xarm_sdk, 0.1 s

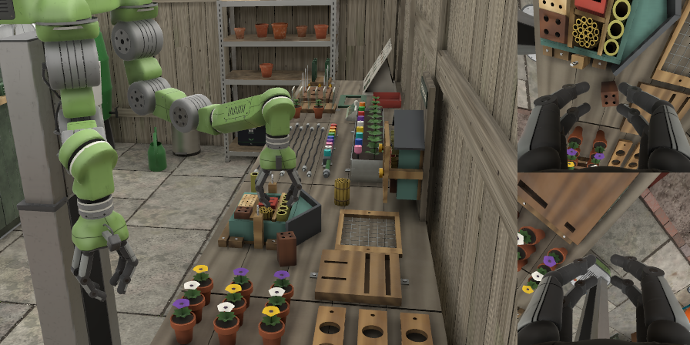R 294 -574 207, 1 1 -100, -71 -71 -1, 20, tips 19 -18 147, 18 18 147, -18 18 146, -18 -18 147. L 527 -36 162, -1 1 -100, 98 21 -1, 41, tips 19 28 147, 18 -28 146, -18 -29 147, -18 29 146. Base. Camera 753 -1432 771, -18 92 -35, 98 18 -3
right.set_servo_cartesian([293.5, -574.0, 207.1, -179.5, 0.0, -45.2])
right.set_gripper_position(134)
right.move_thumb(18.8, -18.1, 146.8)
right.move_index(18.4, 17.7, 146.5)
right.move_middle(-18.4, 17.8, 146.5)
right.move_ring(-18.4, -17.9, 146.6)
left.set_servo_cartesian([527.0, -36.5, 162.4, -179.7, -0.4, 102.0])
left.set_gripper_position(275)
left.move_thumb(18.9, 28.3, 146.5)
left.move_index(18.4, -28.5, 146.4)
left.move_middle(-18.4, -28.7, 146.6)
left.move_ring(-18.4, 28.7, 146.5)
base.move(0.0, 0.0, 0.0)

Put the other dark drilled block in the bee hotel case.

right.set_servo_cartesian([293.0, -573.8, 207.4, -179.5, 0.0, -45.2])
right.set_gripper_position(135)
right.move_thumb(18.8, -18.3, 146.9)
right.move_index(18.4, 18.0, 146.6)
right.move_middle(-18.4, 18.1, 146.6)
right.move_ring(-18.4, -18.4, 146.6)
left.set_servo_cartesian([547.7, -69.4, 142.4, -180.0, 0.1, 106.5])
left.set_gripper_position(276)
left.move_index(18.4, -28.6, 146.3)
left.move_middle(-18.4, -28.8, 146.5)
left.move_ring(-18.4, 28.6, 146.4)
base.move(-0.2, 0.0, 0.0)
